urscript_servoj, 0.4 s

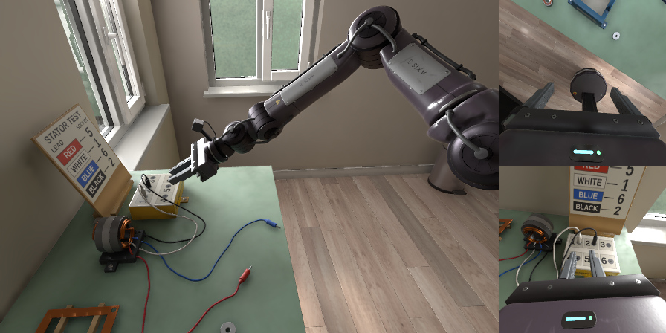R joints 18 117 -66 93 12 -2 -71, 449 -722 109, 79 -35 -51, -32 -93 15, 24. L joints 150 20 -127 97 -74 53 155, 465 121 280, 0 0 -100, 0 -100 0, 110. Torso joints 683. Base. Camera 549 -98 534, -39 -74 -56, -88 47 -1
servoj([0.3110, 2.0401, -1.1483, 1.6256, 0.2151, -0.0423, -1.2408]) # right
rq_move(199) # right
servoj([2.6145, 0.3549, -2.2252, 1.6876, -1.2988, 0.9222, 2.6999]) # left
rq_move(0) # left
set_torso([0.683])
set_base([0.000, 0.000, 0.0000])

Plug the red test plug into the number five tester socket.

servoj([0.2192, 2.2633, -1.0101, 1.8156, 0.0044, 0.1015, -1.2455]) # right
servoj([2.6144, 0.3543, -2.2245, 1.6874, -1.2986, 0.9220, 2.7009]) # left
set_base([0.000, 0.000, -0.0001])
